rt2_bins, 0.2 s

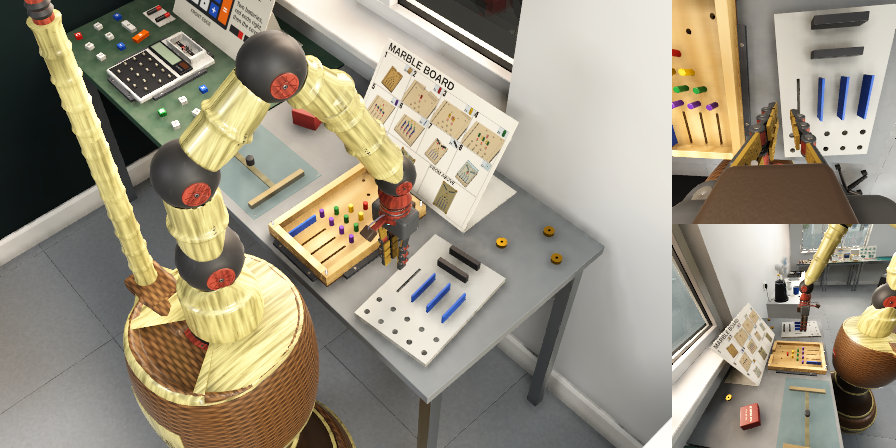R 407 -122 84, 3 1 -100, 3 -100 -1, 20. Camera -386 -840 1499, 42 48 -77, 71 -70 -5

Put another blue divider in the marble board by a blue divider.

0 135 94 127 128 130 130 216
